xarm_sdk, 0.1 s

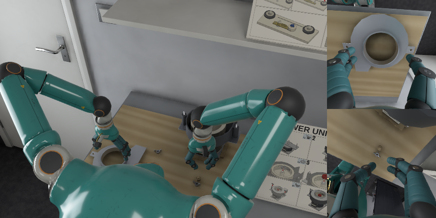R 345 -93 126, -1 1 -100, 55 -83 -1, 24, tips 0 -21 146, 12 20 147, -12 21 147. L 321 260 85, 0 0 -100, 0 100 0, 116, tips 0 67 146, 12 -66 147, -12 -66 147. Base. Camera -441 -353 1207, 64 32 -70, 39 -92 -6
right.set_servo_cartesian([344.9, -92.7, 126.4, -179.4, 0.2, 33.6])
right.set_gripper_position(165)
right.move_thumb(0.0, -21.1, 145.7)
right.move_index(11.5, 20.2, 146.5)
right.move_middle(-11.5, 20.6, 147.0)
left.set_servo_cartesian([320.9, 259.6, 85.1, -179.9, 0.0, -179.7])
left.set_gripper_position(779)
left.move_thumb(0.0, 66.7, 145.6)
left.move_index(11.5, -66.2, 146.6)
left.move_middle(-11.5, -65.7, 146.6)
base.move(0.0, 0.0, 0.0)

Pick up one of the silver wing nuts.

right.set_servo_cartesian([329.4, -95.5, 82.4, -179.4, 0.2, 37.6])
right.set_gripper_position(166)
right.move_thumb(0.0, -21.4, 145.8)
right.move_index(11.5, 20.3, 147.2)
right.move_middle(-11.5, 20.5, 147.0)
left.set_servo_cartesian([321.1, 259.9, 85.1, -180.0, 0.0, -179.7])
left.set_gripper_position(780)
left.move_thumb(0.0, 66.8, 145.5)
left.move_index(11.5, -66.5, 146.5)
left.move_middle(-11.5, -65.8, 146.5)
base.move(0.1, -0.1, 0.0)
